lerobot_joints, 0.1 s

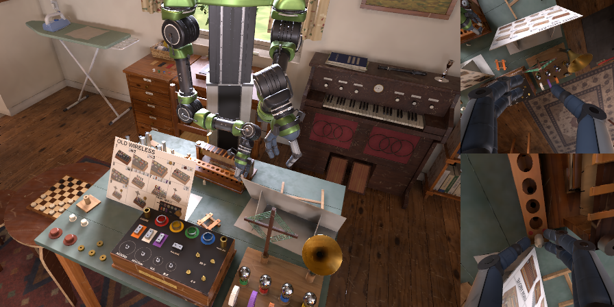R joints -56 -2 100 -38 -96 -94, 335 51 103, -4 3 -100, -83 56 5, 21, tips 0 -19 146, 12 18 147, -12 19 147. L joints -15 55 85 -35 -109 -150, 699 124 532, 1 5 -100, 80 60 4, 44, tips 0 31 145, 12 -31 147, -12 -30 147. Torso joints 729. Base. Camera 1404 -78 1133, -77 5 -64, 4 100 3
{"right_j1.pos": -56.4, "right_j2.pos": -2.4, "right_j3.pos": 100.1, "right_j4.pos": -37.7, "right_j5.pos": -96.3, "right_j6.pos": -94.4, "right_grip.pos": 16, "right_thumb_x.pos": 0.0, "right_thumb_y.pos": -19.3, "right_thumb_z.pos": 145.8, "right_index_x.pos": 11.5, "right_index_y.pos": 18.2, "right_index_z.pos": 147.0, "right_middle_x.pos": -11.5, "right_middle_y.pos": 18.7, "right_middle_z.pos": 146.8, "left_j1.pos": -15.2, "left_j2.pos": 55.1, "left_j3.pos": 85.3, "left_j4.pos": -35.2, "left_j5.pos": -108.5, "left_j6.pos": -150.0, "left_grip.pos": 35, "left_thumb_x.pos": 0.0, "left_thumb_y.pos": 31.0, "left_thumb_z.pos": 145.3, "left_index_x.pos": 11.5, "left_index_y.pos": -30.6, "left_index_z.pos": 146.8, "left_middle_x.pos": -11.5, "left_middle_y.pos": -30.1, "left_middle_z.pos": 146.8, "t1.pos": 729.4, "forward.pos": 0.0, "left.pos": 0.0, "turn_left.pos": 0.0}

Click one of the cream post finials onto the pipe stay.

{"right_j1.pos": -56.4, "right_j2.pos": -2.3, "right_j3.pos": 100.0, "right_j4.pos": -37.7, "right_j5.pos": -96.3, "right_j6.pos": -94.3, "right_grip.pos": 8, "right_thumb_x.pos": 0.0, "right_thumb_y.pos": -13.3, "right_thumb_z.pos": 145.8, "right_index_x.pos": 11.5, "right_index_y.pos": 12.2, "right_index_z.pos": 147.0, "right_middle_x.pos": -11.5, "right_middle_y.pos": 13.7, "right_middle_z.pos": 146.8, "left_j1.pos": -15.1, "left_j2.pos": 55.1, "left_j3.pos": 85.2, "left_j4.pos": -35.2, "left_j5.pos": -108.5, "left_j6.pos": -149.9, "left_grip.pos": 35, "left_thumb_x.pos": 0.0, "left_thumb_y.pos": 30.6, "left_thumb_z.pos": 145.3, "left_index_x.pos": 11.5, "left_index_y.pos": -30.1, "left_index_z.pos": 146.1, "left_middle_x.pos": -11.5, "left_middle_y.pos": -30.3, "left_middle_z.pos": 147.0, "t1.pos": 729.4, "forward.pos": 0.0, "left.pos": -0.1, "turn_left.pos": 0.0}
